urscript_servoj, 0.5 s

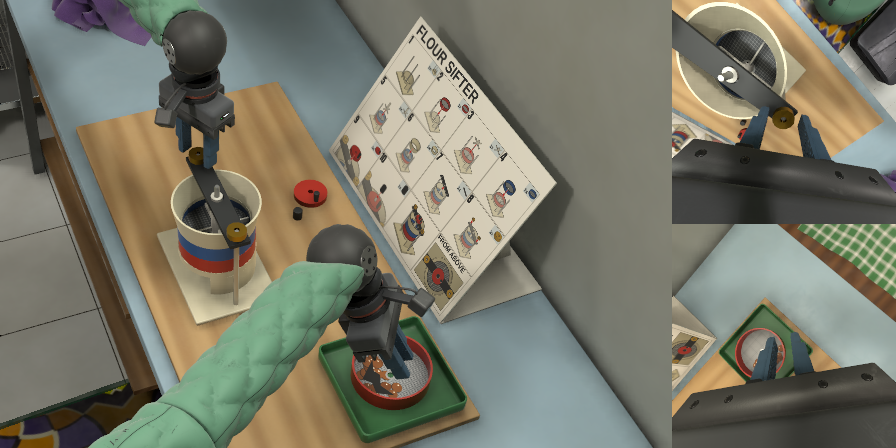R joints 103 24 -103 86 -105 75 76, 958 -34 158, 46 -9 -88, -19 -98 0, 20. L joints 117 62 -108 120 103 -89 107, 652 315 196, 0 0 -100, -78 62 0, 42. Torso joints 561. Base. Camera 779 -906 1369, 5 68 -73, 100 0 7
servoj([1.8044, 0.4160, -1.8037, 1.4949, -1.8348, 1.3041, 1.3281]) # right
rq_move(208) # right
servoj([2.0481, 1.0838, -1.8912, 2.0915, 1.8036, -1.5500, 1.8701]) # left
rq_move(158) # left
set_torso([0.561])
set_base([0.000, 0.000, 0.0000])

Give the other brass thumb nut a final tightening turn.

servoj([2.0406, 1.0840, -1.8916, 2.0928, 1.7974, -1.5453, 1.8627]) # left
rq_move(250) # left
set_base([0.000, 0.000, 0.0001])
